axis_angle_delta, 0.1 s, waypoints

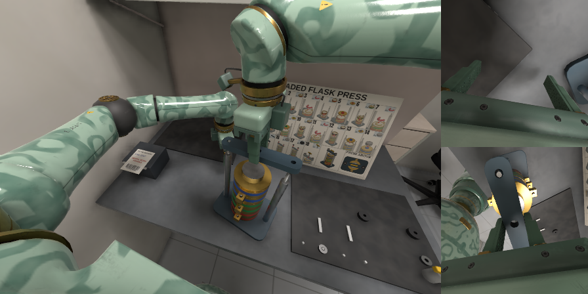R 384 49 281, -2 -13 -99, 98 -19 0, 33. L 543 193 63, 0 2 -100, -83 -55 -1, 110. Base. Camera 135 32 537, 64 27 -72, 39 -92 0

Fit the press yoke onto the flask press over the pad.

right position: -0.2 0.1 0.5; rotation: 0.46 -0.54 -0.70 0.6; gripper: 0.1
left position: -0.2 0.0 0.0; rotation: -0.96 -0.10 -0.26 0.4
base: 0.0 0.0 0.0
